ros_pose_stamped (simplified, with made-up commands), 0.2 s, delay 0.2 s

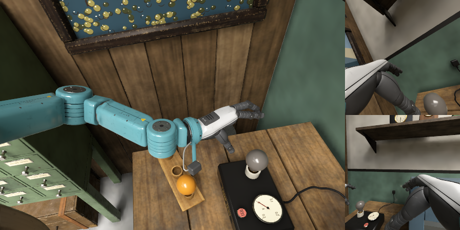R 454 -91 338, 41 68 -61, 89 -18 41, 96, tips 15 -12 123, 21 106 124, 4 106 125. L 637 300 240, 67 -1 -74, -68 -41 -61, 96, tips 15 12 123, 21 -106 124, 4 -106 125. Camera 466 -2 724, -1 64 -77, 98 -13 -12
right_pose: {position: {x: 0.4540, y: -0.0907, z: 0.3379}, orientation: {x: -0.634, y: -0.633, z: -0.431, w: 0.106}}
right_gripper: {position: 0.0960}
right_thumb: {thumb_x: 0.0150, thumb_y: -0.0120, thumb_z: 0.1231}
right_index: {index_x: 0.0212, index_y: 0.1056, index_z: 0.1243}
right_middle: {middle_x: 0.0040, middle_y: 0.1063, middle_z: 0.1253}
left_pose: {position: {x: 0.6367, y: 0.3003, z: 0.2404}, orientation: {x: -0.780, y: 0.511, z: -0.307, w: 0.191}}
left_gripper: {position: 0.0960}
left_thumb: {thumb_x: 0.0152, thumb_y: 0.0119, thumb_z: 0.1231}
left_index: {index_x: 0.0212, index_y: -0.1057, index_z: 0.1242}
left_middle: {middle_x: 0.0041, middle_y: -0.1062, middle_z: 0.1253}

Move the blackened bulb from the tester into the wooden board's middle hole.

right_pose: {position: {x: 0.4539, y: -0.0906, z: 0.3380}, orientation: {x: -0.634, y: -0.633, z: -0.432, w: 0.106}}
left_pose: {position: {x: 0.6337, y: 0.2714, z: 0.2136}, orientation: {x: -0.832, y: 0.457, z: -0.287, w: 0.127}}
left_index: {index_x: 0.0212, index_y: -0.1056, index_z: 0.1243}
left_middle: {middle_x: 0.0041, middle_y: -0.1061, middle_z: 0.1253}
